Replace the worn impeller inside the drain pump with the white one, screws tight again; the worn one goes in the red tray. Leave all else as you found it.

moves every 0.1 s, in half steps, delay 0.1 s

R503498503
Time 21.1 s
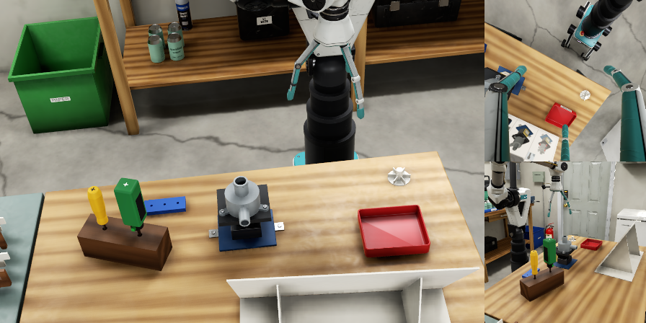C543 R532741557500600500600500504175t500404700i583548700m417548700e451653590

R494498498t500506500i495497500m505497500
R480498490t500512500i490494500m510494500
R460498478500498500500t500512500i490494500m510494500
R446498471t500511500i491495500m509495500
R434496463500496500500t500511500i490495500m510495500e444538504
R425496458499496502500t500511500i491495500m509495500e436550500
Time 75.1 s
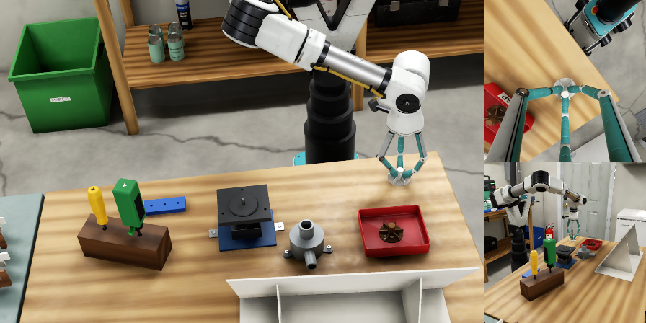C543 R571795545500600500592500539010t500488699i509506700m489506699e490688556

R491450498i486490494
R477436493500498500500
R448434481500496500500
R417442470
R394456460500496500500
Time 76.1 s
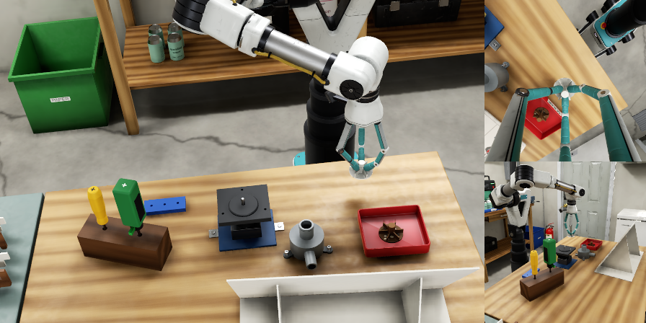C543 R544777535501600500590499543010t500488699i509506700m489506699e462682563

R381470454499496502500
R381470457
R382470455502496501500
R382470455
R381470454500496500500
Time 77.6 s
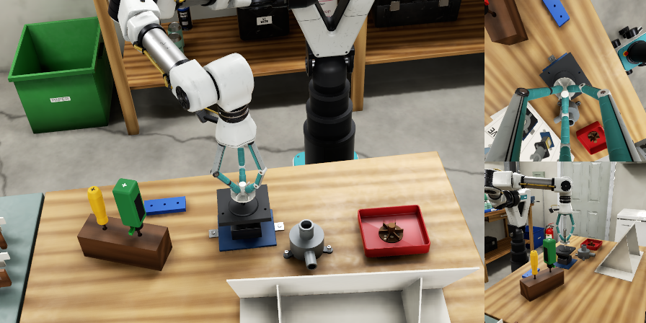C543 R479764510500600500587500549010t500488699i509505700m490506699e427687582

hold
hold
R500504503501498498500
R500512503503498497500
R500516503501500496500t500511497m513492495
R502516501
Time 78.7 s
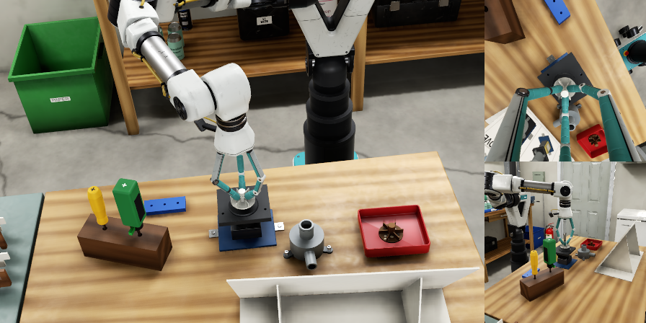C543 R479770509502600501587498549010t500488699i509505700m490506699e426690582

R502518501i486491493m512492495
hold
hold
R503500503
hold
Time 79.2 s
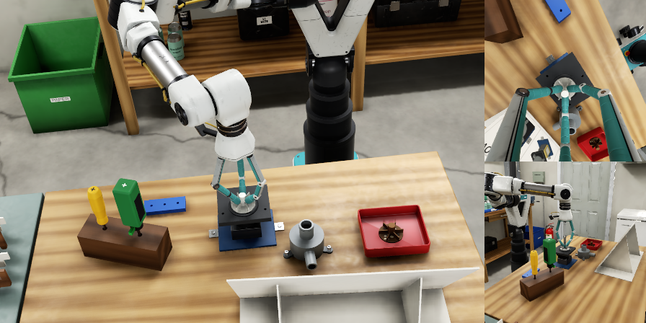C543 R479772509502600501587498549010t500488699i509505699m490506699e426691581

hold
R502498501t500506498i493495497m506496498
Rt500501500i500500501m501500500
R502496501t500499500i501500500m499501500
R503494503t500498500i501501500m499501500
R503480503t500498500i501501499m498501500
R507464501t500497500i502501500m498501500
R525456493500496500500t500492500i508504500m493504500
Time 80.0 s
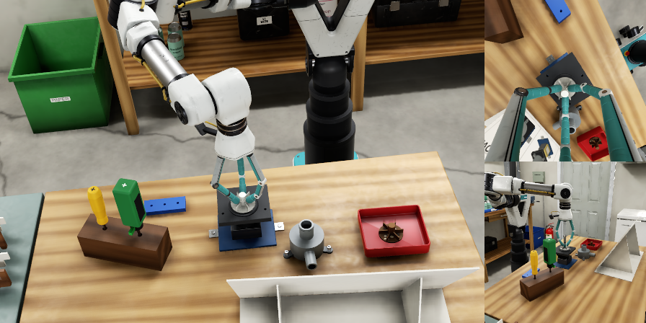C543 R479771509502600501587498549016t500485700i512507699m488508700e426691581

R550462483499492502500t500487500i512507500m489506500
R579488471500490503500t500484500i515509500m485508500
R600516462500490503500t500484500i515509500m484509500e574496443
R609534458499492502500t500484500i515509500m484509500
R611542456499492502500t500484500i515509500m485509500
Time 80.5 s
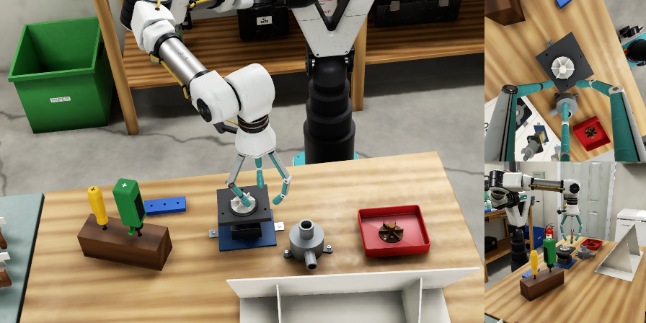C543 R492768504501600501584499554059t500463700i531517700m469518700e435688575

R604540461499492502500t500488500i511507500m489506500
R593538464499492502500
R572528473497494500500
R551520481497496500500
R531510490i501500500
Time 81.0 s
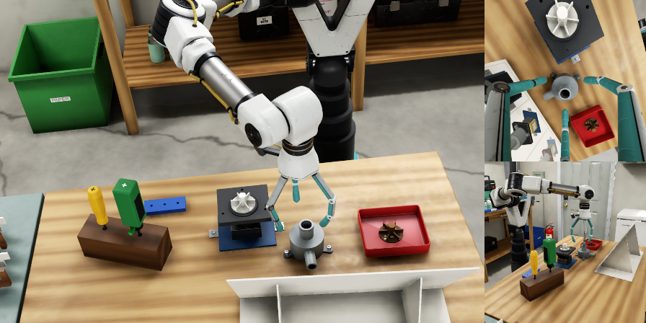C543 R510776496500600501582500558089t500449700i544526700m456525700e452691563

hold
hold
hold
hold
R502518504
R502536504
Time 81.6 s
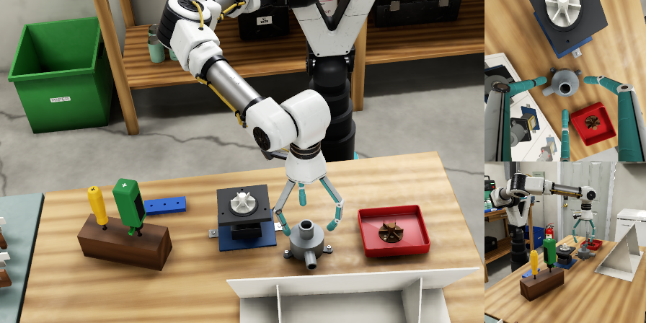C543 R513777495500600500581500558089t500449700i544525700m456525700e455692562

R500554503
R500560503497502500500
R502556501
R502546504
R503528503500500500500
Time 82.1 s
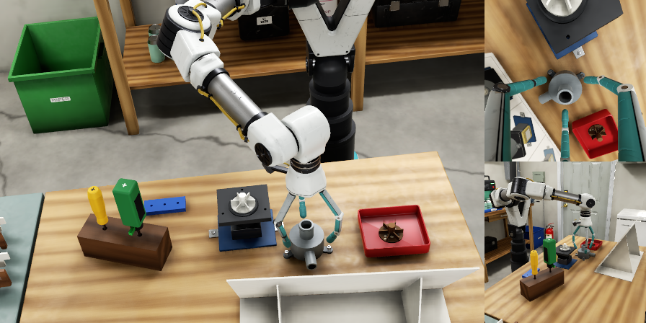C543 R513788495500600500582501558090t500449700i544525700m456525700e454697561

hold
R502504501
hold
hold
hold
Rt500505500i496498500m504498500
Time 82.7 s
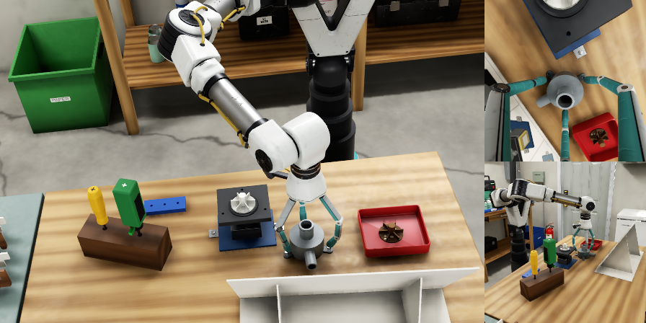C543 R513790495500600500582500558090t500449700i544525700m456525700e454699560

hold
Rt500505500i496498500m504498500
Rt500505500i496498500m504498500
Rt500505500i496497500m504498500
Rt500505500i496497500m504497500
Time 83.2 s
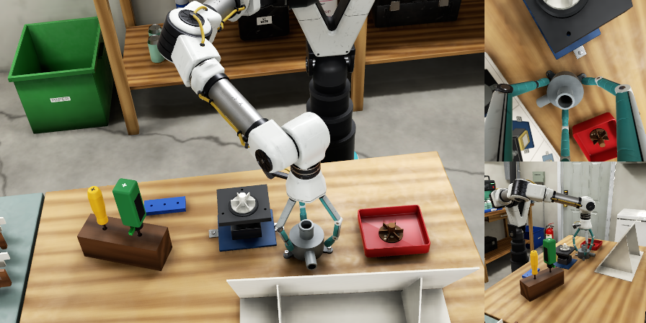C543 R513790495500600500582500558077t500456700i539523700m461523700e454699560

Rt500501500i496497500m504497500
Ri500500499m504497500
Rt500505499i495497499m505497499
Rt500514497i484491497m515492497
Rt500522495i474485494m524487494
Rt500523495i472483493m527485493
Rt500521496i472482493m526484493
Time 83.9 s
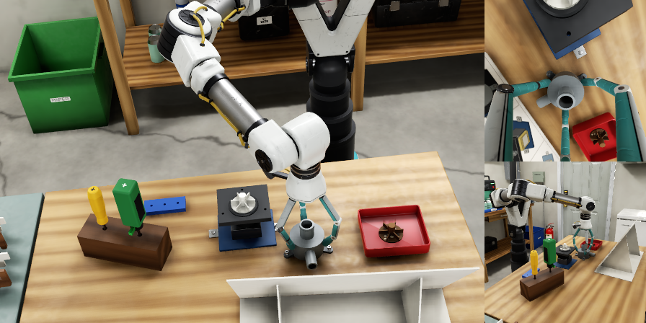C543 R513791495500600500582500558070t500460699i537522699m465521699e454699560

hold
R503492503
R502484504
R503472503
R502464504
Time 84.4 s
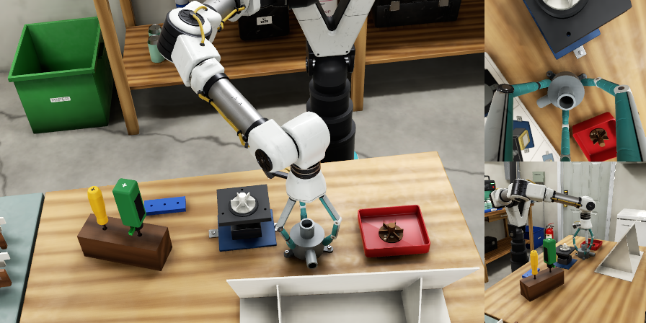C543 R513790495500600500582500558069t500461699i537522699m465521699e454698560

R500448503
R496428505e495468512
R484408510e486458519
R464396519e471450530
R441396528500502500500e452454540
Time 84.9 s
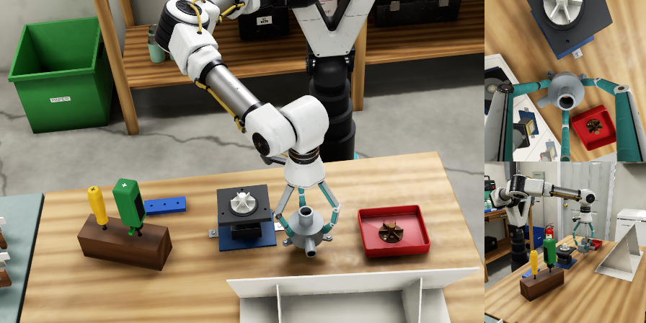C543 R512779495500600500582500558069t500461699i537522699m465521699e453693562

R420408536
R404426543
R394440548
R394450548
R401456546502502501500
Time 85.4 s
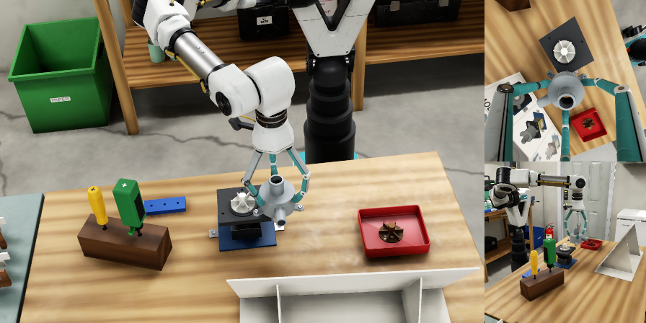C543 R495761502500600499582500557069t500461699i537522699m465521699e440685573

R420472539
R446492528
R470506516
Rt500520497i472481493m527485493
hold
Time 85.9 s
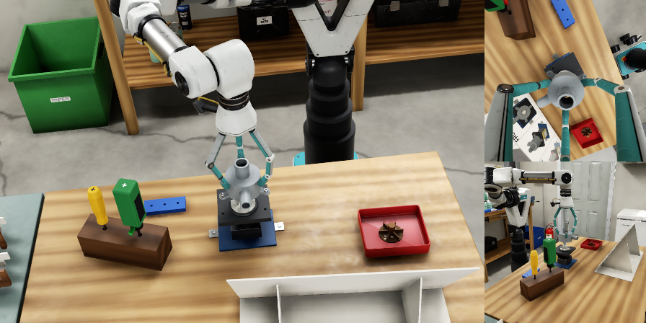C543 R480756509500600500583500556069t500461699i537522699m465521699e428685582

hold
hold
hold
R502510501500502500500
R500522500500504497500
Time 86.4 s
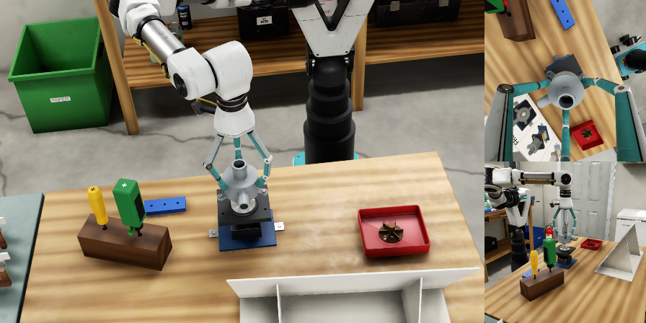C543 R479757509500600500583500556069t500460699i537521699m466521699e428685582

R500534500
R500536500m525484493
R502534501500502500500
R503532503
R503526503
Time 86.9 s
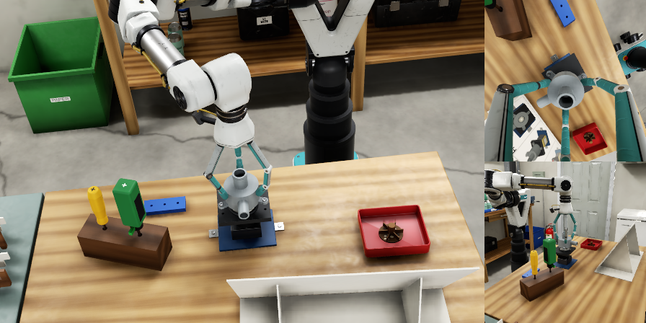C543 R479764509501600500584499555069t500460699i537521699m466520699e427688582

R502518504
R500512503
R502510501e500500500
R502510501e501500498
R503510503
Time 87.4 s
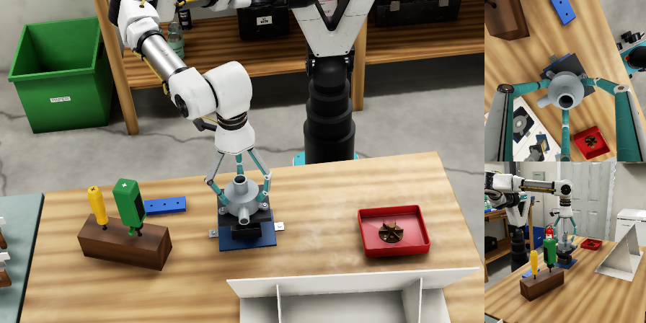C543 R479768509501600500584499554069t500460699i537521699m466521699e426690581

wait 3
Rt500516497i479486495m519488495
R502498501t500505499i493495499m506496499
Rt500499500i501500500m499500500
Rt500499500i501501500m499501500
Rt500498500i501501500m499501500
R503494503t500498500i501501500m498501500
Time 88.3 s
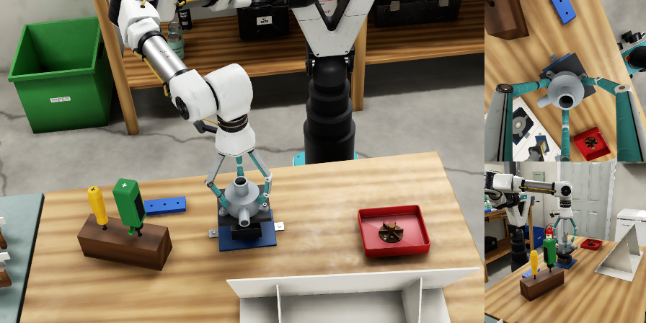C543 R479769509501600500584499554074t500458699i539522699m464522699e427689581

R503478503t500495500i504502500m495502500
R502454501500498500500
R494422500500486500500i502501500
R483398498499474502500i499500500
R456394493499462502500
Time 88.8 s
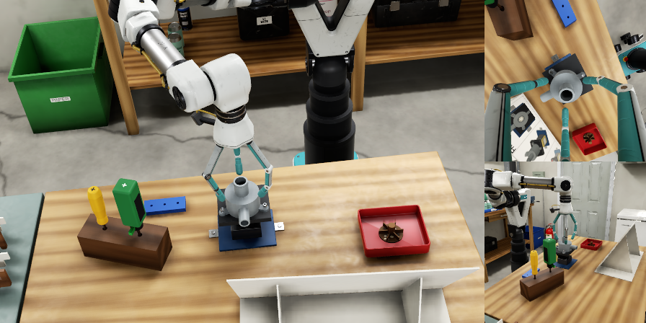C543 R478761509501600500582499558083t500453699i543524699m459524699e427688582

R428402485500458500500
R399426478500456500500
R381448472500458500500
R372464470499460502500e486506509
R368470469500462503500e493506505
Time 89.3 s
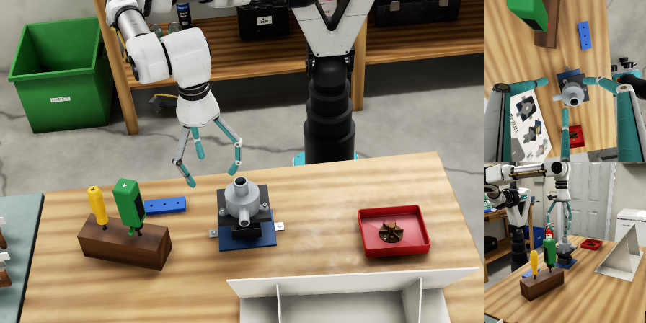C543 R460745504501600500561499579082t500453699i541524699m459524699e425685586

R368472469500462503500e500504500
R369474470499462502500e505504491
R378476472499464502500
R388478476499466502500
R412480482499474502500
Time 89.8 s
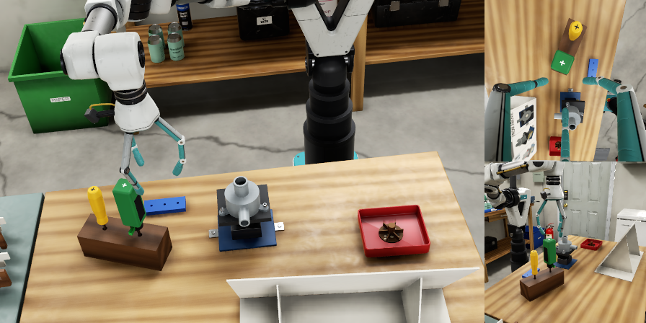C543 R433740498501600500538499592082t500453699i541524699m459524699e424686586

R437486487497480503500
R466490494
hold
hold
hold
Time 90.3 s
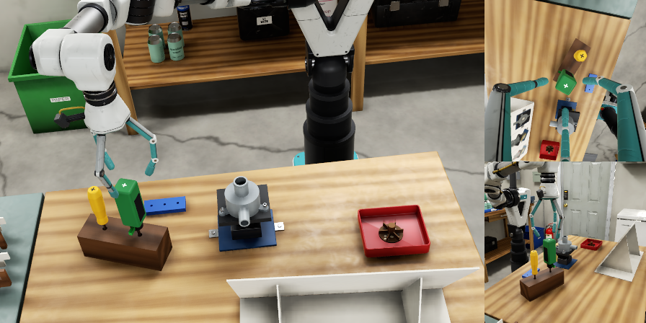C543 R422738495500600500528500596082t500453699i541524699m459524699e427686583

hold
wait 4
R500514506502500501500t500505500i496497500m504497500
R499534504502502501500
R499564504t500505500i496497500m504498500
R499586502t500503500i496498500m504498500
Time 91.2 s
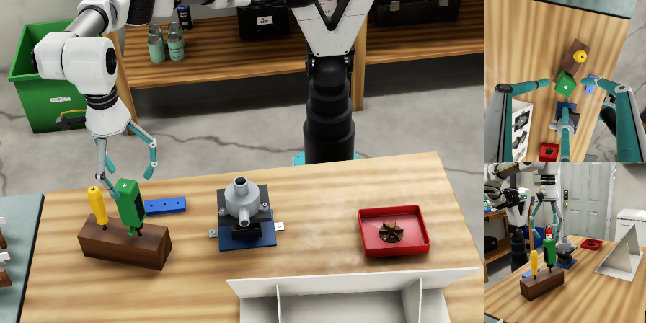C543 R421741495500600500528500596074t500457699i538522699m462521699e426687583

R502604501t500515498i481490497m518490497
R501614498t500503500i496498500m504498500
R504612498t500497501i504502501m496502501
R503604500i510506502m491506502
R505580504i505502501m496503501
